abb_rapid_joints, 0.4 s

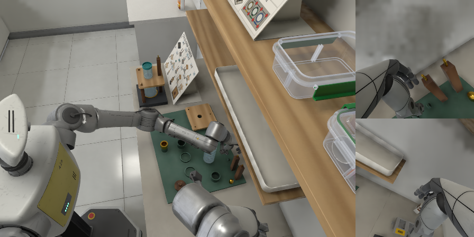R joints 93 58 -48 87 -106 96 -135, 658 -171 529, 0 0 -100, 100 0 0, 104, tips 9 -10 133, 25 112 135, 7 113 135, -11 113 131. L joints 45 34 -36 77 23 -72 51, 804 300 118, 3 1 -100, -97 -25 -3, 45, tips 14 -21 134, 26 -82 136, 6 -81 136, -11 -44 71. Torso joints 797. Base. Camera 510 -342 1200, 1 62 -78, 100 -1 0
T_ROB_R: MoveAbsJ [92.6,58.3,-47.7,87.3,-106.3,96.3,-134.6], vmax, fine, tool0;
T_ROB_R: g_MoveTo 103.7;
T_ROB_R: Set_thumb [8.8,-9.9,133.1];
T_ROB_R: Set_index [24.9,112.2,134.9];
T_ROB_R: Set_middle [6.5,112.7,135.3];
T_ROB_R: Set_ring [-11.4,113.1,131.3];
T_ROB_L: MoveAbsJ [45.1,34.2,-36.0,77.1,23.2,-71.6,50.8], vmax, fine, tool0;
T_ROB_L: g_MoveTo 44.5;
T_ROB_L: Set_thumb [13.6,-20.6,134.2];
T_ROB_L: Set_index [26.1,-81.6,135.8];
T_ROB_L: Set_middle [6.3,-81.0,135.6];
T_ROB_L: Set_ring [-10.7,-43.8,71.0];
Set_torso [797.0];
Set_base [0.0,0.0,0.0];

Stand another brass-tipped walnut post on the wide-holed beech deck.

T_ROB_L: MoveAbsJ [45.0,34.0,-36.1,77.0,22.9,-71.3,51.0], vmax, fine, tool0;
T_ROB_L: Set_thumb [14.0,-20.6,134.2];
T_ROB_L: Set_ring [-10.7,-44.0,70.7];
Set_base [-0.1,0.2,0.0];
